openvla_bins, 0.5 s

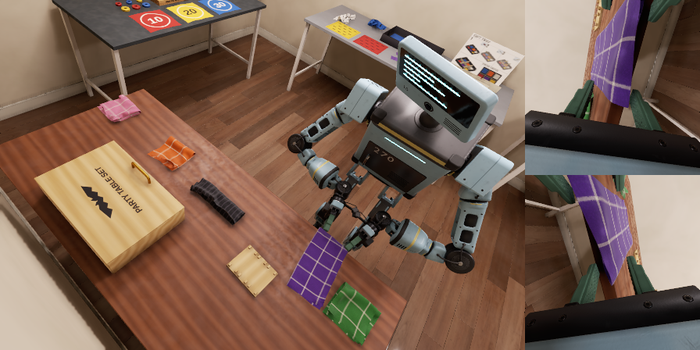R 264 231 1184, -47 77 -43, 4 -47 -88, 44. L 341 303 1151, -80 51 -30, -3 47 88, 56. Base. Camera 1005, 19 -62 -76

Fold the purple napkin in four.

127 129 127 128 128 128 102 127 128 127 128 128 128 129 128 128 128
